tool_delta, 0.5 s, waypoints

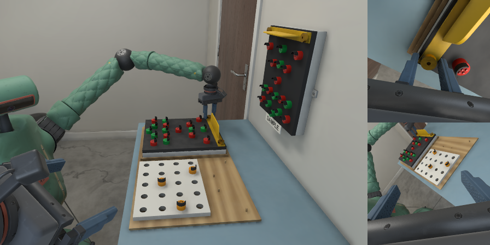R -156 251 305, 34 40 85, 78 37 -49, 110. L 132 488 1161, 0 100 0, -91 0 -42, 36. Base. Camera 561, 0 41 91, 100 -1 0

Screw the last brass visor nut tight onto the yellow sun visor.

R500500500 L500500499500500481500 B500500500
